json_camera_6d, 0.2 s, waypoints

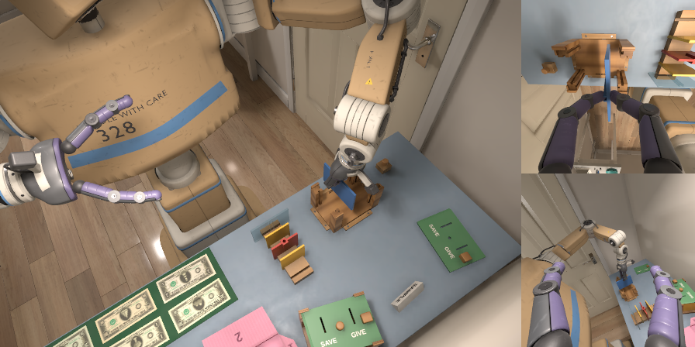R -180 -35 536, 93 -29 21, 32 94 -12, 126, tips 0 -74 146, 0 74 147. L 196 14 905, 3 32 95, -82 55 -16, 3, tips 0 8 145, 0 -11 146. Base. Camera 1770, -11 -50 -86
{"right": {"position": [-0.180, -0.035, 0.536], "rotation": [0.165, -0.182, -0.969, 0.324, 0.938, -0.121], "gripper": 0.126, "thumb": [0.000, -0.074, 0.146], "index": [0.000, 0.074, 0.147]}, "left": {"position": [0.196, 0.014, 0.905], "rotation": [0.574, 0.769, -0.282, -0.818, 0.551, -0.163], "gripper": 0.003, "thumb": [0.000, 0.008, 0.145], "index": [0.000, -0.011, 0.146]}, "base": [0.000, 0.000, 0.000]}

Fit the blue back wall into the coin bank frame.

{"right": {"position": [-0.180, -0.035, 0.536], "rotation": [0.166, -0.183, -0.969, 0.323, 0.939, -0.122], "gripper": 0.126, "thumb": [0.000, -0.074, 0.146], "index": [0.000, 0.074, 0.147]}, "left": {"position": [0.198, -0.001, 0.887], "rotation": [0.703, 0.669, -0.242, -0.708, 0.625, -0.329], "gripper": 0.000, "thumb": [0.000, -0.012, 0.133], "index": [0.000, 0.020, 0.128]}, "base": [0.000, 0.000, 0.000]}
